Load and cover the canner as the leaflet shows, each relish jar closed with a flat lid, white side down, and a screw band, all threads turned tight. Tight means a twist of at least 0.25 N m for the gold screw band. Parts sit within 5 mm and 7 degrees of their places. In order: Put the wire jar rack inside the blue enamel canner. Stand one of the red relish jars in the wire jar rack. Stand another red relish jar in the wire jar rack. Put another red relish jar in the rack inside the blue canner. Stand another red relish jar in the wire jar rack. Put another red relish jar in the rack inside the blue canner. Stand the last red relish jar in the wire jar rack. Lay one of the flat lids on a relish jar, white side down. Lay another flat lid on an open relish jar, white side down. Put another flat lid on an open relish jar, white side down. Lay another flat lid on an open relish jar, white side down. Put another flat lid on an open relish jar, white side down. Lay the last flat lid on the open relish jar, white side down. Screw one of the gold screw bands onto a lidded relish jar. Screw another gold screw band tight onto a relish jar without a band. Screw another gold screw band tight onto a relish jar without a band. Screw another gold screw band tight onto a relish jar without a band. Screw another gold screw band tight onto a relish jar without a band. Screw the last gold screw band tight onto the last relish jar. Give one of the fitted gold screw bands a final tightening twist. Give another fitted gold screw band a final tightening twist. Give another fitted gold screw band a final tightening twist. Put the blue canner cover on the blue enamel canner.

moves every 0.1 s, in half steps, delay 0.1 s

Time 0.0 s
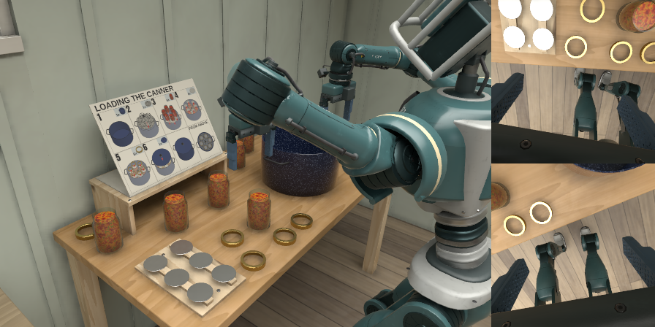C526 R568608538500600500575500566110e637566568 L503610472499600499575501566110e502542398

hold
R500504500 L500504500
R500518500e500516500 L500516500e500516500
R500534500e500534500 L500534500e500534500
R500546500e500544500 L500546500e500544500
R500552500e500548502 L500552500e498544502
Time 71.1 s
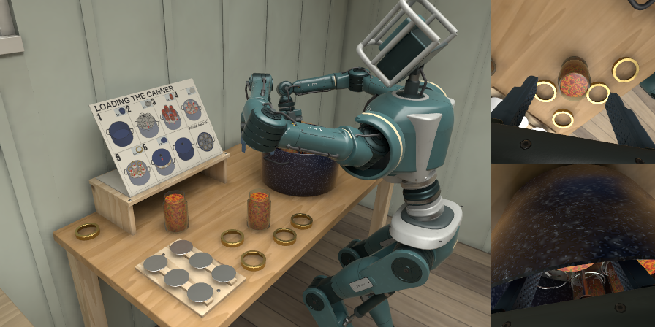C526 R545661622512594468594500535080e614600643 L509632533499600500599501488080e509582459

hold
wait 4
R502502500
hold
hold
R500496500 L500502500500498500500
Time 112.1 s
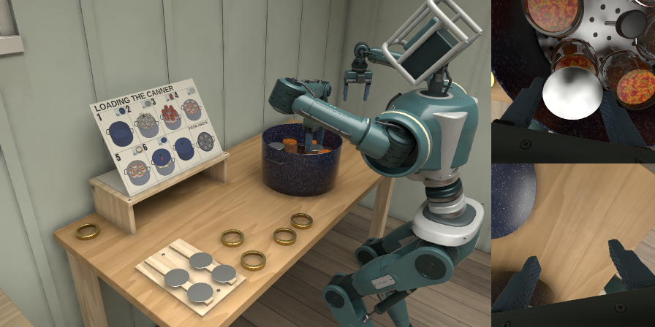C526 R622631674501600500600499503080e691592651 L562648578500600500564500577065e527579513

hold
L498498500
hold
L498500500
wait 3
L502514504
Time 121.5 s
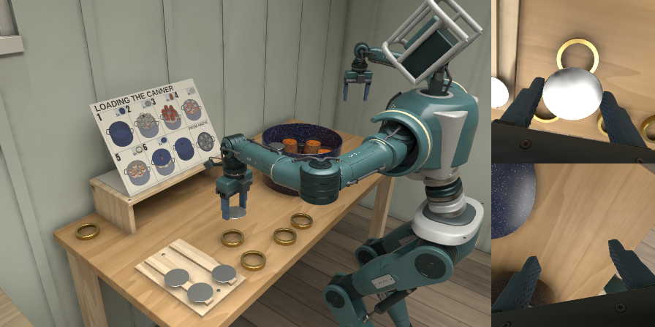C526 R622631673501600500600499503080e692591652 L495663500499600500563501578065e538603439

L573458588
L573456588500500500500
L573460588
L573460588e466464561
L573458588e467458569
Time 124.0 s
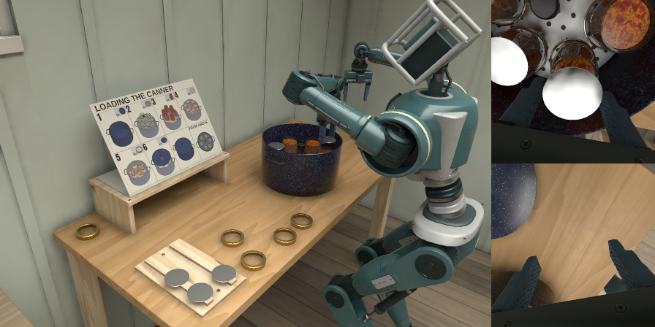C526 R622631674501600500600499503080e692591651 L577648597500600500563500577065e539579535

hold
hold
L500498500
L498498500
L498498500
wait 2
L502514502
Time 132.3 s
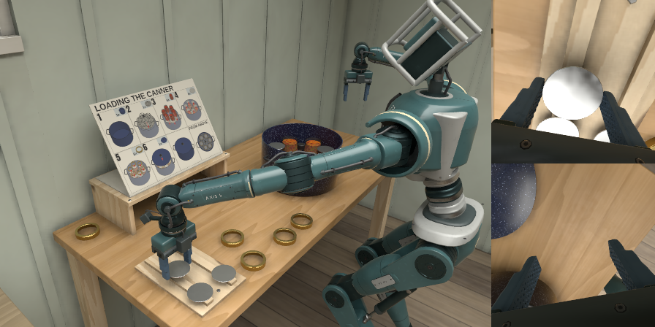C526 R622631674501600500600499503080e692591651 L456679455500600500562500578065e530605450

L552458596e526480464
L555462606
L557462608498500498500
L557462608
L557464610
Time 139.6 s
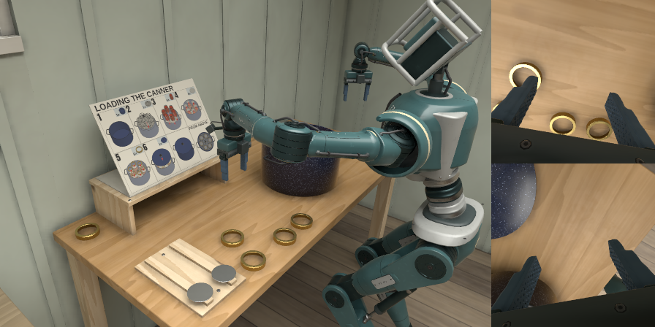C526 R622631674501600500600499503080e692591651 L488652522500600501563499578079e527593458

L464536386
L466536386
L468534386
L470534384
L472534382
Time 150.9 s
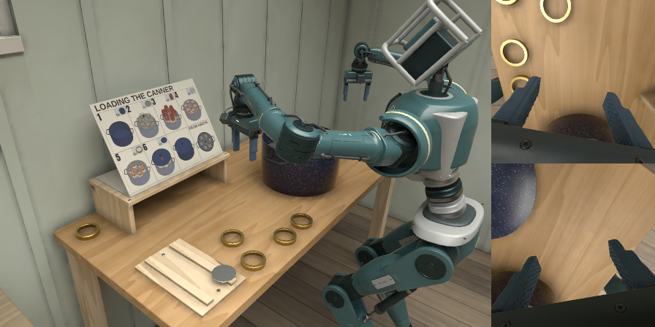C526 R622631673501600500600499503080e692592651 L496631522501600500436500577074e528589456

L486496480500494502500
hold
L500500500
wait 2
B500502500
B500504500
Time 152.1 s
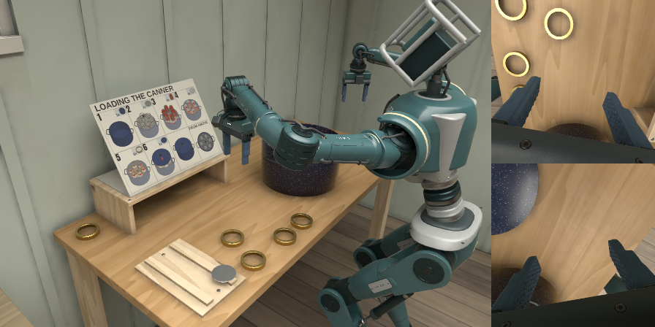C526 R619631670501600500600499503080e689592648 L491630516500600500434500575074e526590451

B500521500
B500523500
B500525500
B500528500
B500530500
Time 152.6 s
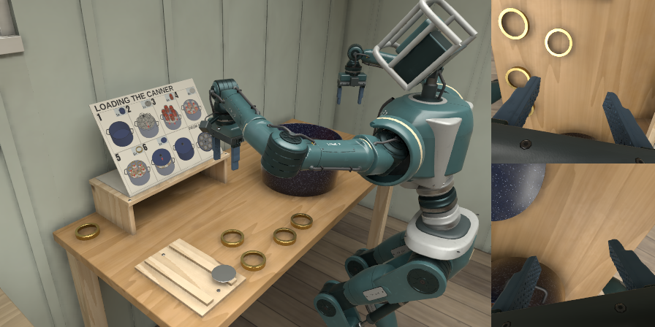C526 R611631661501600500600499503080e681592639 L484630507500600500434500575074e518590442

B500531500
B500532500
B500534500
B500536500
B500538500
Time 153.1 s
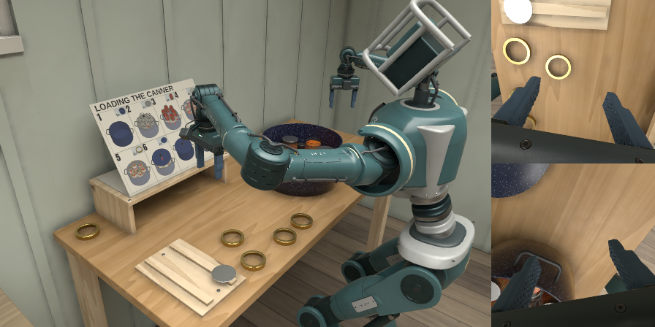C526 R600631647501600500600499503080e670592625 L472630493500600500434500575074e507590429

B500538500
B500538500
B500538500
B500539500
B500539500
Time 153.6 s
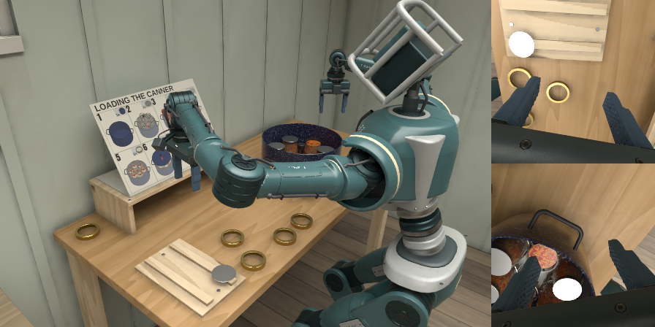C526 R585631629501600500600499503080e653592605 L457630475500600500434500575074e491590409

B500538500
B500537501
B500538501
B500536500
B500535500
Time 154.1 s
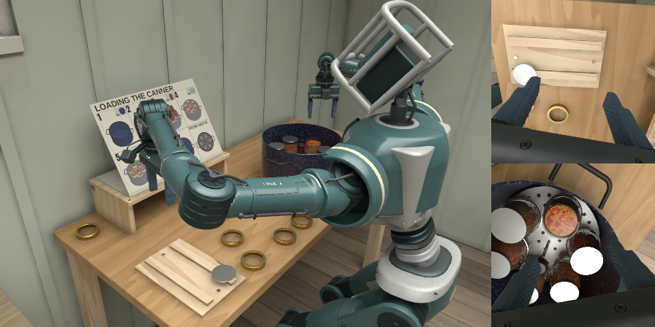C526 R571631613501600500600499503080e640592589 L444630458500600500434500575074e477590393

B499533500
B499532500
B500530500
B501528500
B500526500
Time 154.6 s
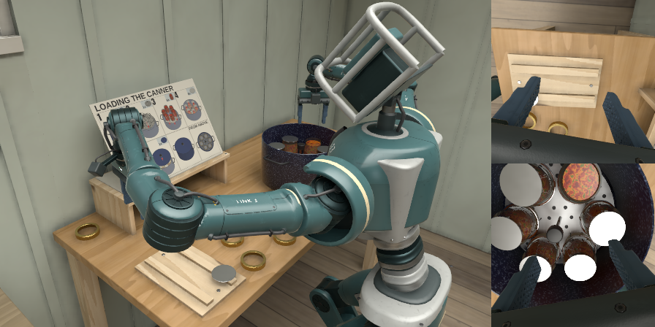C526 R560631599501600500600499503080e629592576 L432630444500600500434500575074e466590379

B500524500
B500521500
B500519500
B500517500
B500514500
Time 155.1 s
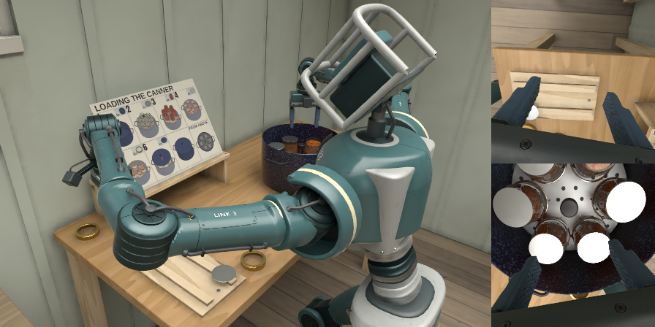C526 R552631590501600500600499503080e622592568 L425630436500600500434500575074e460590371

B500511500
B500508500
B500505500
hold
hold
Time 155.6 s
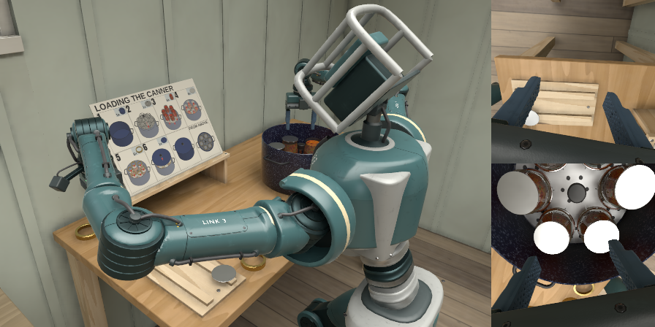C526 R549631586501600500600499503080e619592564 L421630431500600500434500575074e456590367

hold
hold
hold
R490504481500496500500
R480510458500492502500
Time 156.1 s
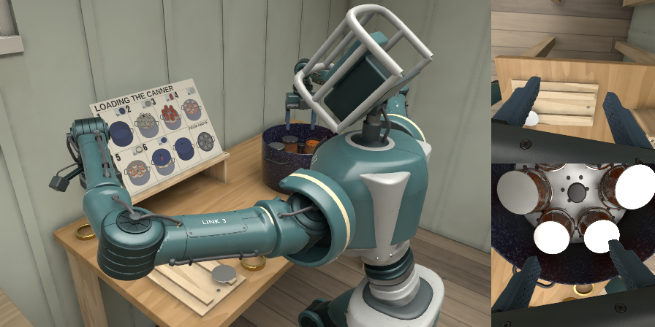C526 R548631584501600500600500504080e619592564 L422630432500600500434500575074e456590367

R465516430500486502500
R455520407500482500500
R449522394500480500500
R447524390500480500500e449484507
R446528386500480500500e437480506
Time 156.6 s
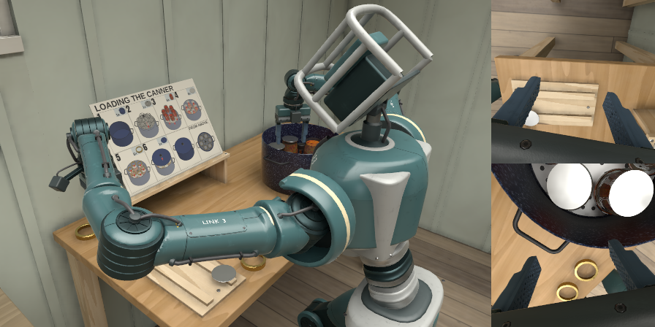C526 R535637559500600500598500521080e610590566 L422630432500600500434500575074e456590367

R445532388498478500500e427484504
R447538388498478500500e415488501
R447540388500480500500e406492496
R447540390500480502500e397496487
R445540392498478502500e393500481
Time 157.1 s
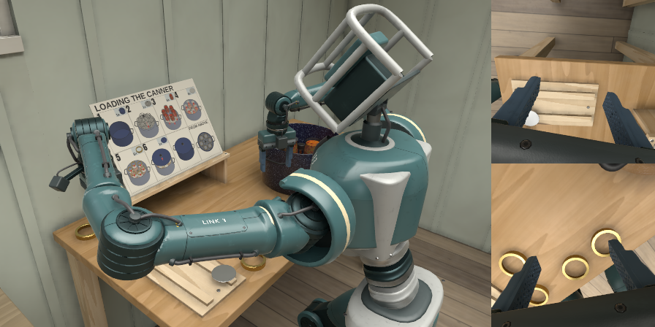C526 R520647528501600501592499540080e585587565 L422630431500600500434500575074e456590367

R447540392498478502500e388504470
R445542390500480502500e386506460
R445542390500480502500
R445542390498478500500
R445540390500478500500
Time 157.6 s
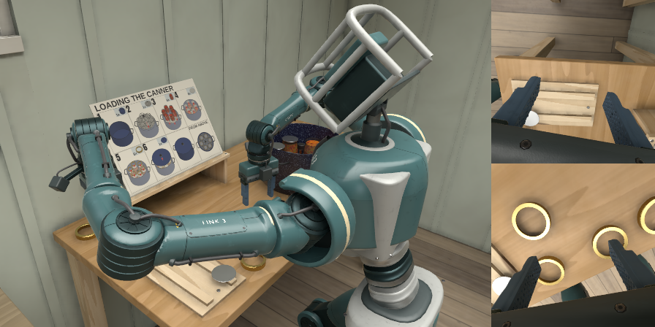C526 R507658501500600500583499556080e560588557 L422630431500600500434500575074e456590367

R443540390500480502500
R443540392500480502500
R445542392500478502500e421528407
R446540396500480502500e435528409
R452536404500482502500e447530410
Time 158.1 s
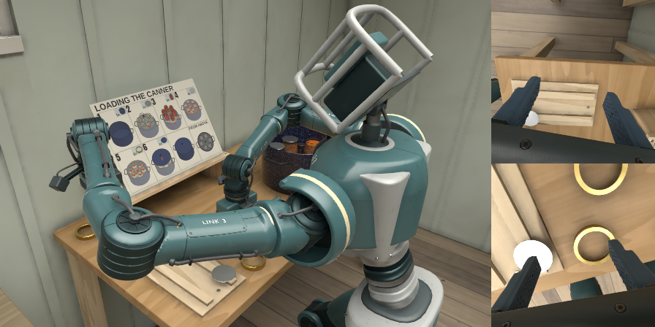C526 R491670468501600501569499573080e530597529 L422630431500600500434500575074e456590367

R461528426500486502500e465524430
R473518453500490502500
R484508478
R495502493
hold
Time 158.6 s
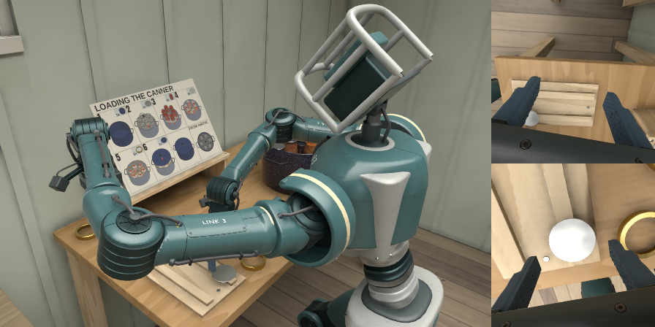C526 R485675456500600501563499578080e524602517 L422630431500600500434500575074e456590367

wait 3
R498500502
hold
R500500502
hold
hold
R500514500
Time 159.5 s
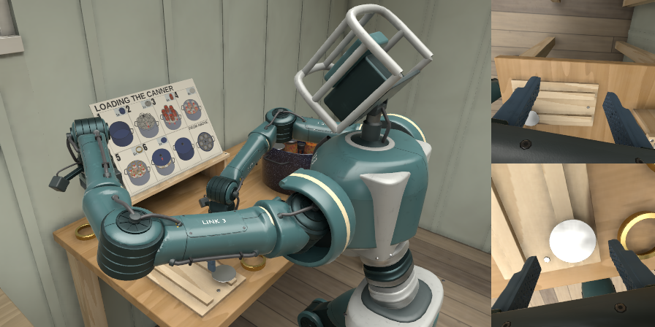C526 R485675456500600500563500578080e524602517 L422630431500600500434500575074e456590367

R500528500
R500540500
R498544500
R500536498
R500524500
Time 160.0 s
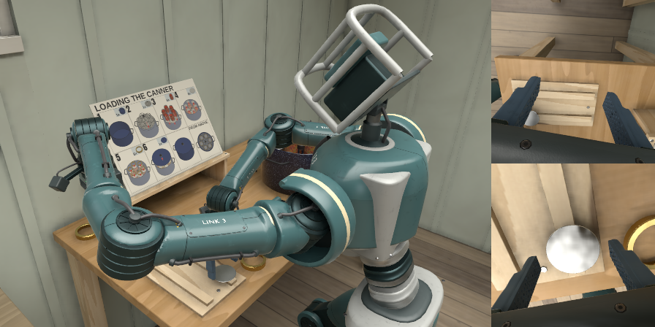C526 R484683456500600500563500578080e523606516 L422630431500600500434500575074e456590367

R500514500
hold
hold
R500498500500500500476
hold
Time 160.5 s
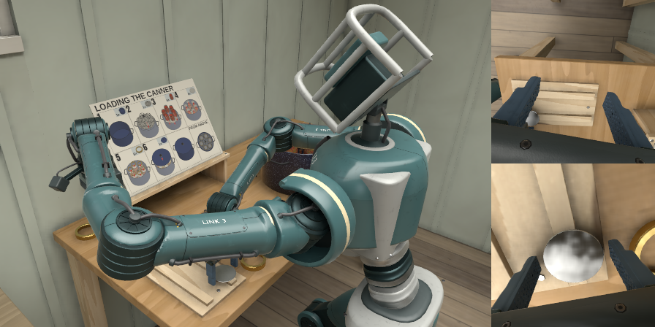C526 R484686456500600500563500578080e523608516 L422630431500600500434500575074e456590367

hold
hold
hold
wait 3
R503482508
R510462521500502500500
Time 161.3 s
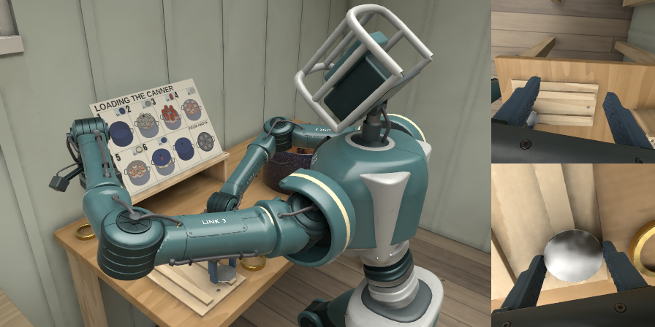C526 R485686456500600500563500578066e524607517 L422630431500600500434500575074e456590367

R523452547498506500500
R537448572498508500500
R547450591500512498500
R550454598500512498500
R552456602500512498500
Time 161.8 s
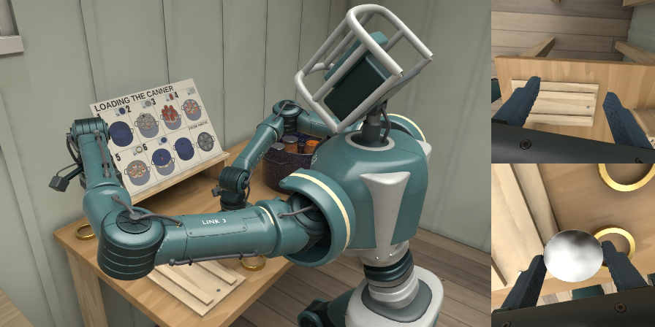C526 R492673471499600500568501574066e532599532 L422630432500600500434500575074e456590367

R554456604500514498500
R554456604502514498500e591464576
R554456604502512498500e596468566
R554454604500512498500e604476561
R553454606500514498500e611482554
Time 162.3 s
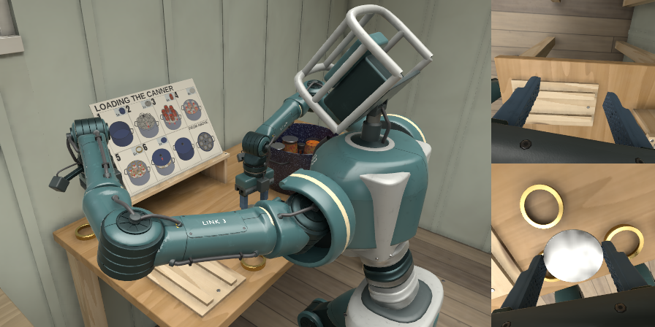C526 R508660502499600500577500564066e562588558 L421630431500600500434500575074e456590367

R553456606500514498500e614486544
R554456604500514498500
R553454606500514498500
R551456606500512500500
R551458606502512500500
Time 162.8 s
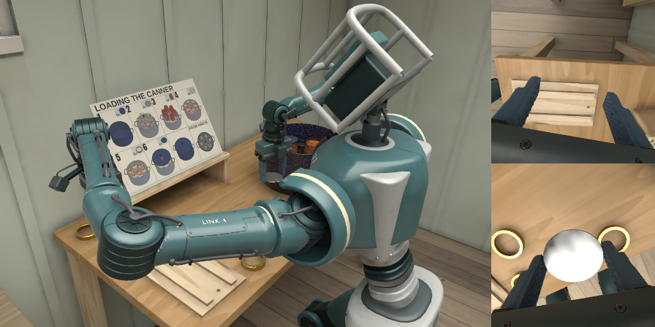C526 R523647531499600499585501553066e593587566 L422630431500600500434500575074e456590367

R553460606502514498500e589504499
R555470610500514498500e583508495
R557484612500514498500
R557494612500514498500
R557500612502514498500
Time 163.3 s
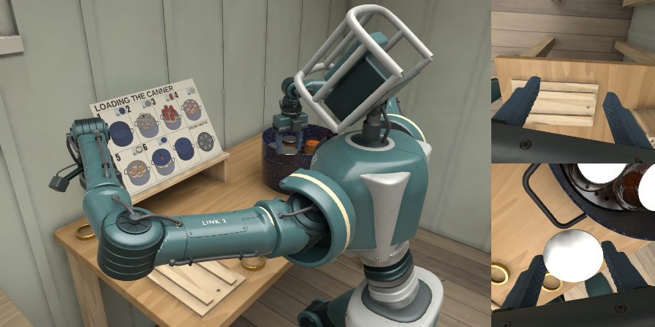C526 R539639561499600499591501542066e616592565 L422630431500600500434500575074e456590367

R555502612502514498500
R556500614502514498500
R558500615500514500500e525504493
R557502612500514500500
R554500614502514498500
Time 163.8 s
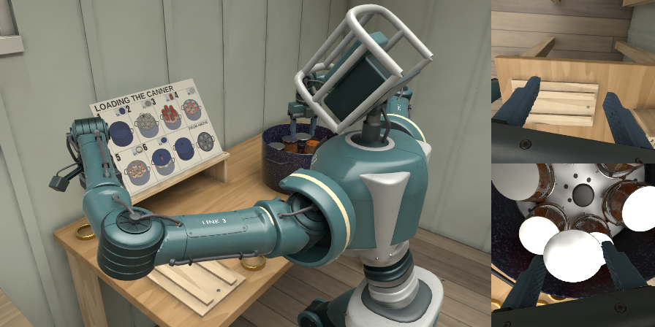C526 R555639592499600499596501529066e624595563 L422630432500600500434500575074e456590367

R555504612502514498500
R548512596502512500500
R538520576502510498500
R523530551
R511536525502502500500
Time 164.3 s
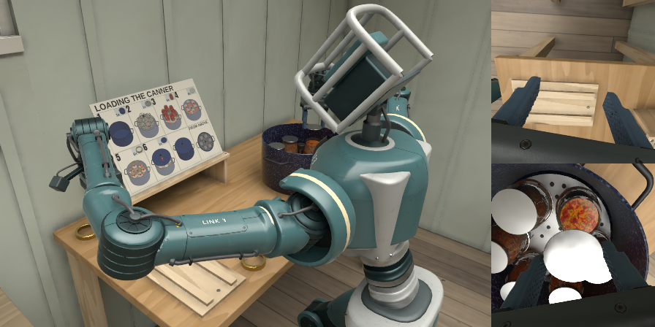C526 R567641615500600499598500519066e621596564 L422630431500600500434500575074e456590367

R505526511
hold
hold
hold
R500514504
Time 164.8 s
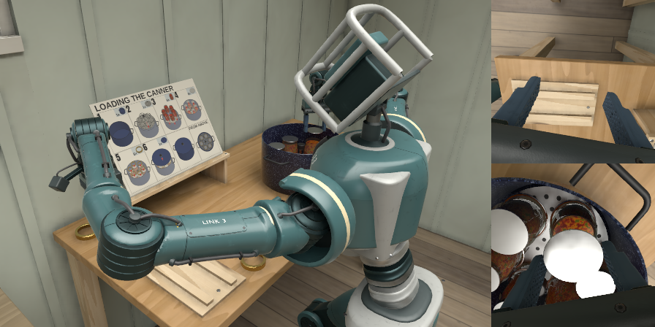C526 R569646619500600500598500518066e621597564 L422630431500600500434500575074e456590367

R499530508
R499540506
R500540502
R500532500
R500522500
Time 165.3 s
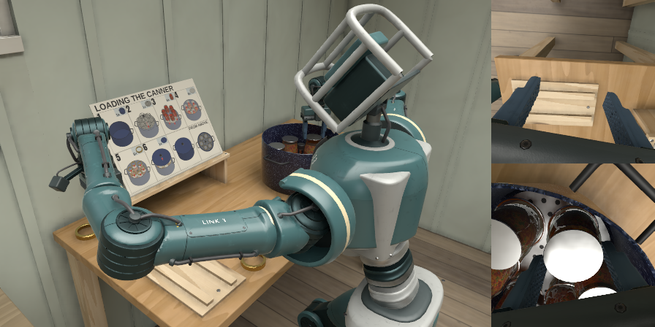C526 R569656620500600500598500518066e620599565 L422630431500600500434500575074e456590367

hold
R500502500
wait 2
R500500500500500500510
R500500500500500500509
hold
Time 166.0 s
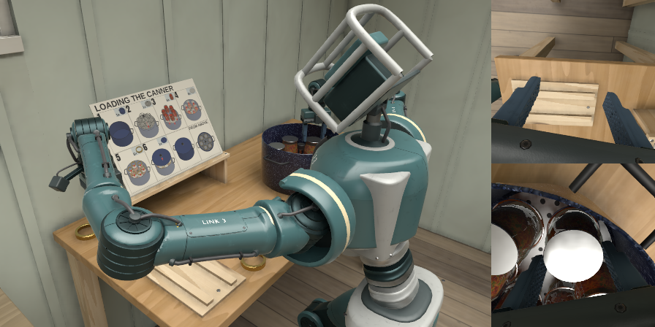C526 R569657620500600500598500518067e620600565 L422630431500600500434500575074e456590367

hold
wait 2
R500480500
R500458498
R499438494e498476500
R497426488500500498516
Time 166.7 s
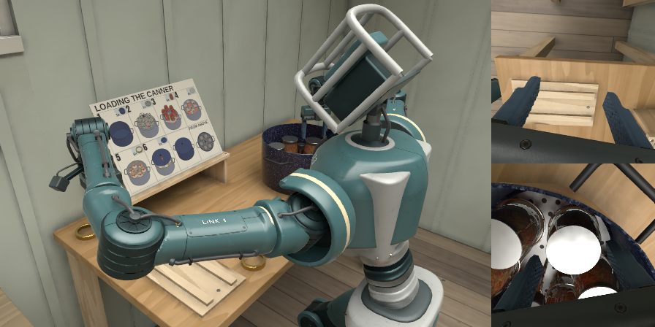C526 R569652620499600500598500518075e620599564 L422630432500600500434500575074e456590367

R491438467500498500500
R486462440500496500500
R483484414500496500500
R477494393498496500500
R474498381498494500500
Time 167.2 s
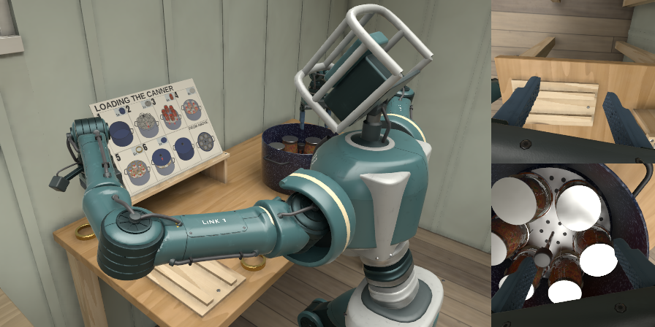C526 R565639604500600501598500521091e628597561 L422630432500600500434500575074e456590367

R472500378498494500500
R472502378498494500500
R474502381498494500500
R474502379498494500500
R472504380498494500500e487482505
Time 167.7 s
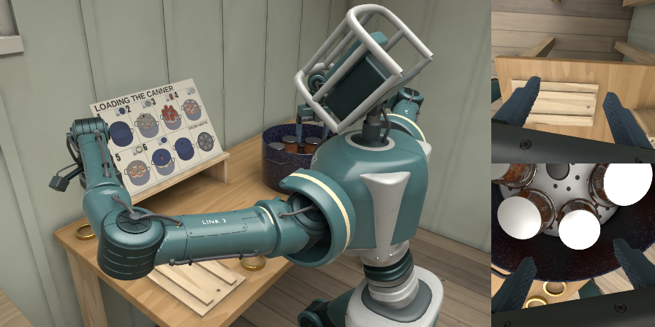C526 R558639571500600501597500526091e630598560 L422630431500600500434500575074e456590367

R474516387498494500500
R477530397498494500500
R481558410
R482584420498496502500
R484598426498496502500
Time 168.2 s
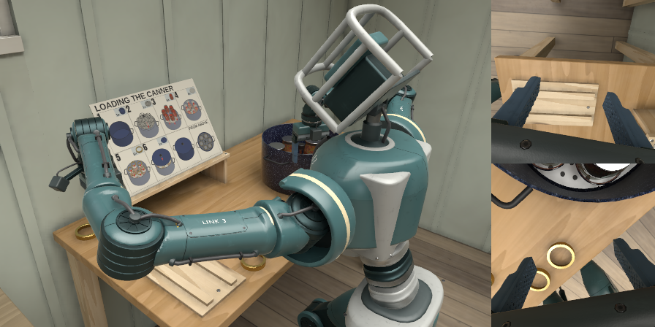C526 R551648543501600501595499531091e622596564 L422630431500600500434500575074e456590367

R485598430498496502500
R485596432498496500500e434514519
R486588438498496500500e430516517
R491566453
R493544467
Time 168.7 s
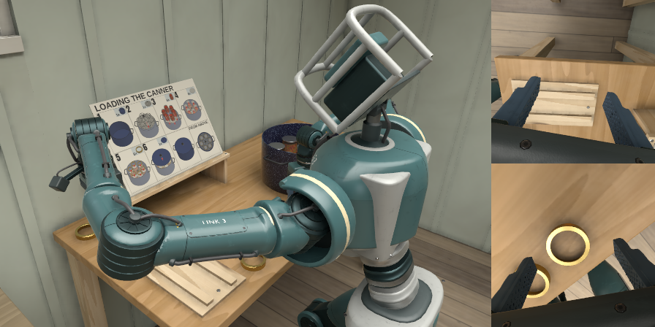C526 R547672527501600501594499534091e607599567 L421630431500600500434500575074e456590367

R496522483
R498506496
hold
hold
R500514504
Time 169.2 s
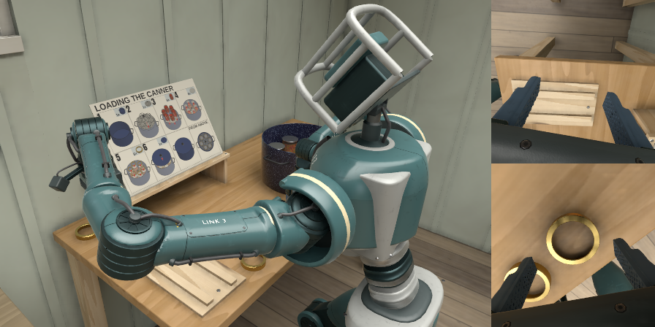C526 R546678522500600500594500534091e602602568 L422630431500600500434500575074e456590367

R499530506
R499544506
R500550502
R500542500
R500528500
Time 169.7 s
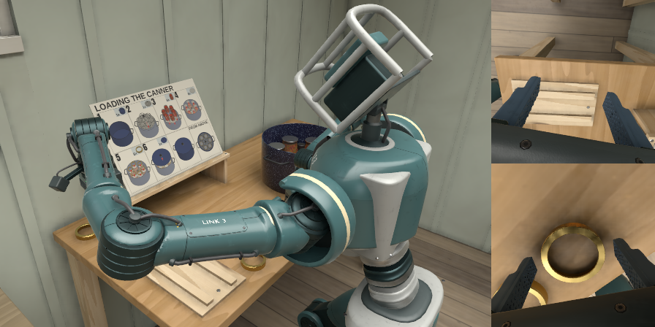C526 R546689523500600500594500534091e600607568 L422630431500600500434500575074e456590367

R500514500
hold
R500500500
R500500500500500500472
hold
hold
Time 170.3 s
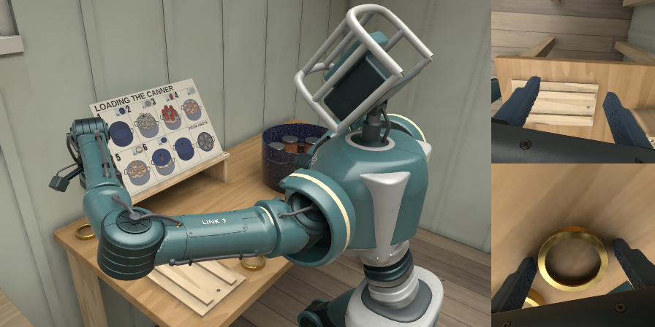C526 R546691523500600500594500534088e599608568 L422630431500600500434500575074e456590367

hold
hold
hold
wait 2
R500482502
R497458506
